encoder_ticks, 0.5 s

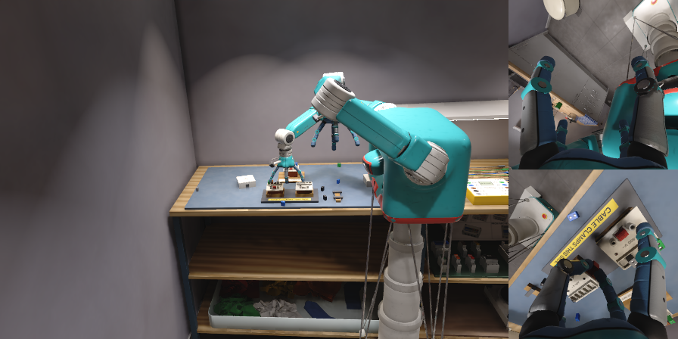R joints 70 71 -84 97 -90 70 -50, 462 -368 107, 0 0 -100, 1 -100 0, 7, tips 0 -10 122, 78 0 121, 0 10 122, -75 0 121. L joints 125 27 -74 100 -50 115 9, 271 60 426, 1 50 -87, -1 -87 -50, 126, tips 0 73 123, 73 0 123, 0 -73 123, -73 0 123. Torso joints 536. Base. Camera 367 1368 864, 13 -92 -37, -99 -11 -7
2849,2853,1093,3150,1027,2845,1479,7,0,-10,122,78,0,121,0,10,122,-75,0,121,3469,2355,1204,3181,1478,3357,2154,126,0,73,123,73,0,123,0,-73,123,-73,0,123,536,0,0,2048

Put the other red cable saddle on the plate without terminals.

2849,2850,1093,3145,1028,2846,1477,0,0,0,117,78,0,121,0,-6,114,-75,0,121,3467,2355,1203,3179,1476,3358,2151,126,0,73,123,73,0,123,0,-73,123,-73,0,123,535,-75,0,2048
